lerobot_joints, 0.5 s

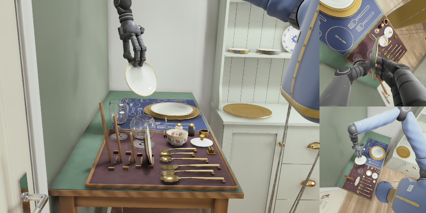R joints 116 29 -118 91 -71 43 11, 775 -125 327, -28 23 -93, -72 60 37, 0, tips 0 -11 176, 15 11 178, -15 11 178. Torso joints 892. Base. Camera 474 1110 510, 15 -95 -28, -99 -16 3
{"j1.pos": 116.3, "j2.pos": 29.4, "j3.pos": -118.3, "j4.pos": 91.2, "j5.pos": -70.6, "j6.pos": 43.2, "j7.pos": 11.2, "grip.pos": 0, "thumb_x.pos": 0.0, "thumb_y.pos": -10.9, "thumb_z.pos": 176.1, "index_x.pos": 15.2, "index_y.pos": 10.6, "index_z.pos": 177.7, "middle_x.pos": -15.2, "middle_y.pos": 10.7, "middle_z.pos": 177.7, "t1.pos": 891.6, "forward.pos": 0.0, "left.pos": 0.0, "turn_left.pos": 0.0}

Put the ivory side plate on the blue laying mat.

{"j1.pos": 109.7, "j2.pos": 38.7, "j3.pos": -116.4, "j4.pos": 84.4, "j5.pos": -68.7, "j6.pos": 45.8, "j7.pos": 18.0, "grip.pos": 0, "thumb_x.pos": 0.0, "thumb_y.pos": -0.7, "thumb_z.pos": 172.0, "index_x.pos": 15.2, "index_y.pos": 1.7, "index_z.pos": 173.8, "middle_x.pos": -15.2, "middle_y.pos": 2.9, "middle_z.pos": 174.4, "t1.pos": 891.9, "forward.pos": 0.0, "left.pos": 0.0, "turn_left.pos": 0.0}
